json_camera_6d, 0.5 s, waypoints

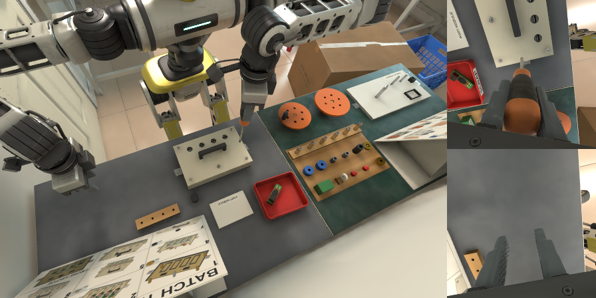R -333 82 552, -5 48 88, -40 -81 42, 32. L 60 -95 549, -4 48 88, 5 -88 48, 29. Base. Camera 1451, 5 -48 -88
{"right": {"position": [-0.333, 0.082, 0.552], "rotation": [-0.913, 0.335, -0.231, -0.404, -0.813, 0.419], "gripper": 0.032}, "left": {"position": [0.060, -0.095, 0.549], "rotation": [-0.998, -0.062, -0.010, 0.050, -0.877, 0.477], "gripper": 0.029}, "base": [0.000, 0.000, 0.000]}

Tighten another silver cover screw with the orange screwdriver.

{"right": {"position": [-0.333, 0.081, 0.552], "rotation": [-0.913, 0.335, -0.232, -0.404, -0.813, 0.419], "gripper": 0.032}, "left": {"position": [0.040, -0.141, 0.567], "rotation": [-0.543, 0.733, -0.410, -0.839, -0.496, 0.224], "gripper": 0.001}, "base": [0.000, 0.000, 0.000]}
